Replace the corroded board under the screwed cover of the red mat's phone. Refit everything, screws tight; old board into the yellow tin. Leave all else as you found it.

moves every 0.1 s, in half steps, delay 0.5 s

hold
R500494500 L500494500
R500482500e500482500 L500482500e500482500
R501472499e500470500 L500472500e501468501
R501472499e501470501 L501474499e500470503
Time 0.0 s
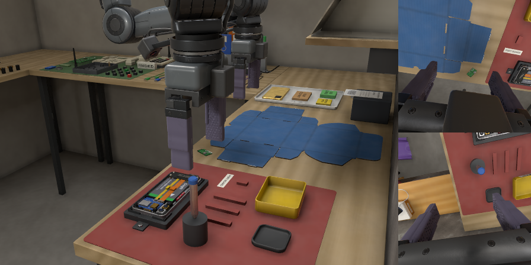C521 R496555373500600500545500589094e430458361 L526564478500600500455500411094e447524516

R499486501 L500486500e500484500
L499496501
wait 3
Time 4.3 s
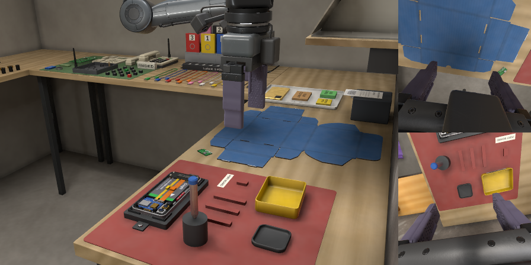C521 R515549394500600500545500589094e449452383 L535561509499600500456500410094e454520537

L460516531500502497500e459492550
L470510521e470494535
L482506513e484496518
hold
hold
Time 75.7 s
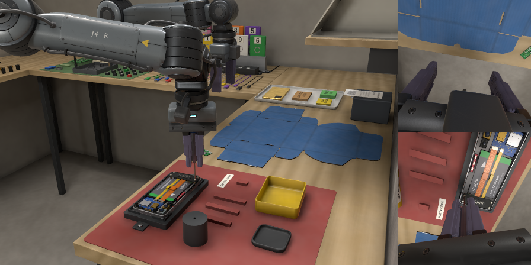C521 R493589431500600500400500495012e420512414 L515572525500600500455500411094e432521562

R499504501500470500500
R500504500500490500500
hold
hold
R499498501500506500500
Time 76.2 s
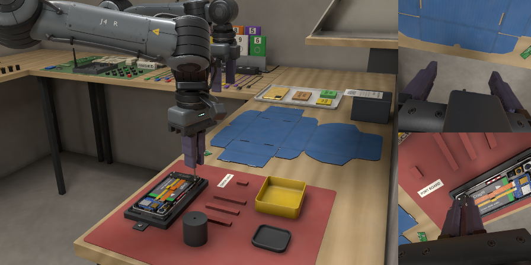C521 R493589431500600500429500430012e424507406 L515572525500600500455500411094e432521562

R499494501500516500500
R501492501500536500500
R501496501500558500500e489514520
R501498501500584500500
R500500503500604500500
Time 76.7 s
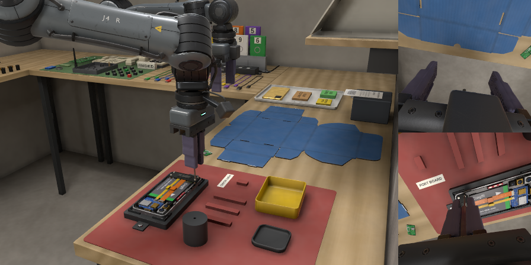C521 R493589431500600500444500417012e425506405 L515572525500600500455500411094e432521562

R503500503499610499500e482526541
R503500503499614499500
R501502504500614500500
R504500501500612500500e478528562
R503500500500614500500
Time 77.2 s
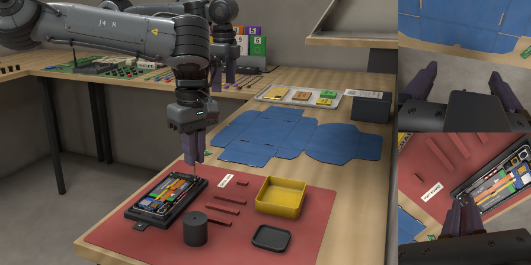C521 R493588432500600501413500451012e423509409 L515572525500600500455500411094e432521562

R499502501500614500500
R500500500499612501500
R500500500499612501500
R501500501499614499500
R501500501499612499500
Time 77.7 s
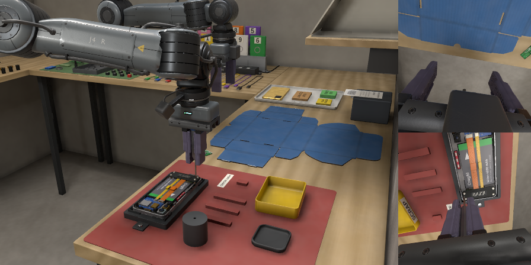C521 R494588432500600500410500544012e417516423 L515572525500600500455500411094e432521562

R501500501499612499500
R501500501499612499500
R501498501499612499500
R499500501500612500500
R500500503500614500500
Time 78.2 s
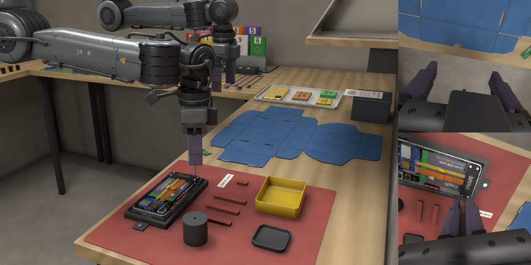C521 R494588432500600500510500599012e410520436 L515572525500600500455500411094e432521562

R500500503500614500500
R500500500499612499500
R500500500499612499500
R500500503500614500500
R500500503500610500500
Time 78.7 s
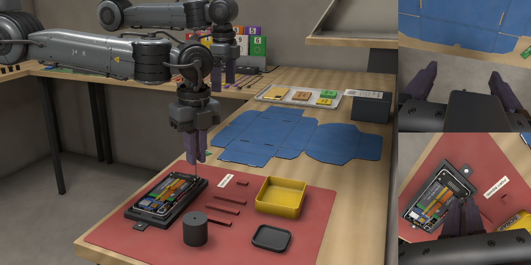C521 R494588433500600500593500537012e405522442 L515572525500600500455500411094e432521562

R500500503499590501500
R499500501499566501500
R500500500500536500500
R501500499500512500500
hold
